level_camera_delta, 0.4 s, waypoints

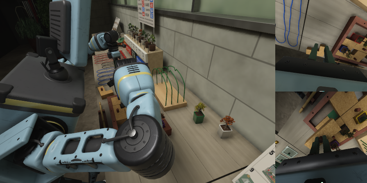R -58 423 467, -1 100 -3, 20 3 98, 13. L -180 410 930, 1 100 -2, 42 -2 -91, 23. Base. Camera 601, -4 56 83, 100 8 0

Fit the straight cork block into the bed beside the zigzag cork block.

R448561519501502501487 L500500500 B500500500
